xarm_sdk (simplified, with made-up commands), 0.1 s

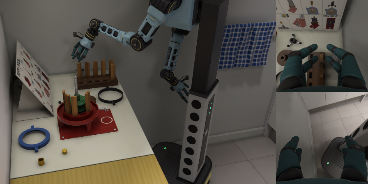R 44 -189 699, -51 -47 -72, -56 82 -13, 112, tips 19 -66 131, 19 66 131, -19 66 131, -19 -66 131. L 596 237 998, 41 41 -82, 71 -70 0, 22, tips 19 19 131, 19 -19 131, -19 -18 131, -19 19 131. Base. Camera -548 1636 1857, 40 -76 -52, -88 -48 3
right.set_servo_cartesian([44.4, -188.8, 699.3, -169.7, -43.1, -152.6])
right.set_gripper_position(850)
right.move_thumb(18.6, -65.9, 131.1)
right.move_index(18.6, 65.7, 131.2)
right.move_middle(-18.6, 65.7, 131.2)
right.move_ring(-18.6, -65.7, 131.2)
left.set_servo_cartesian([595.7, 236.6, 998.5, 179.7, -35.1, 45.7])
left.set_gripper_position(166)
left.move_thumb(18.6, 19.2, 131.4)
left.move_index(18.6, -18.8, 131.0)
left.move_middle(-18.6, -18.5, 130.8)
left.move_ring(-18.6, 18.6, 131.0)
base.move(0.0, 0.0, 0.0)

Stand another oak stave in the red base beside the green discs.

right.set_servo_cartesian([44.6, -188.8, 699.3, -169.6, -43.1, -152.7])
left.set_servo_cartesian([595.9, 236.7, 995.9, 179.8, -35.1, 45.7])
left.set_gripper_position(167)
left.move_thumb(18.6, 19.4, 131.3)
left.move_index(18.6, -18.9, 131.0)
left.move_middle(-18.6, -18.9, 130.8)
left.move_ring(-18.6, 18.7, 131.0)
base.move(0.1, 0.0, 0.0)
